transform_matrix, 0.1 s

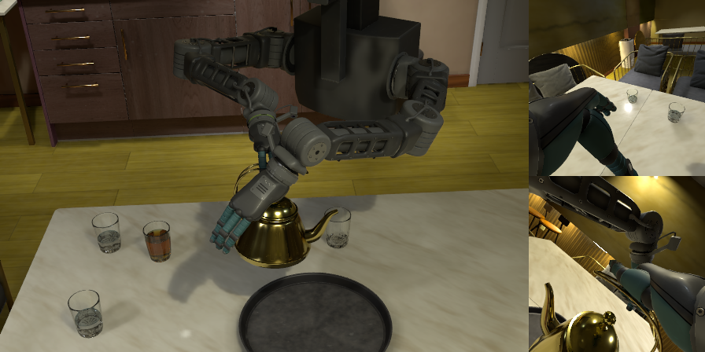R 627 164 351, 38 29 -88, 61 63 48, 0, tips 63 96 80, 22 57 82, 5 55 82, -12 48 77. L 778 172 341, -2 -42 -91, -100 6 -1, 96, tips 15 12 123, 21 -106 124, 4 -106 125, -13 -107 122. Camera 1611 869 1122, -68 -51 -52, -58 82 -4
right matrix: -0.689 0.615 0.385 0.627 0.722 0.628 0.289 0.164 -0.064 0.477 -0.876 0.351; gripper: 0.000; thumb: 0.063 0.096 0.080; index: 0.022 0.057 0.082; middle: 0.005 0.055 0.082; ring: -0.012 0.048 0.077
left matrix: -0.054 -0.998 -0.015 0.778 -0.908 0.056 -0.416 0.172 0.416 -0.008 -0.909 0.341; gripper: 0.096; thumb: 0.015 0.012 0.123; index: 0.021 -0.106 0.124; middle: 0.004 -0.106 0.125; ring: -0.013 -0.107 0.122

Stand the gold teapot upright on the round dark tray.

right matrix: -0.719 0.587 0.372 0.631 0.692 0.654 0.306 0.181 -0.064 0.477 -0.876 0.336; thumb: 0.063 0.097 0.079; index: 0.023 0.057 0.081; middle: 0.005 0.056 0.082; ring: -0.012 0.049 0.077
left matrix: -0.054 -0.998 -0.015 0.778 -0.908 0.055 -0.416 0.172 0.416 -0.009 -0.909 0.342; index: 0.021 -0.106 0.125; middle: 0.004 -0.107 0.125
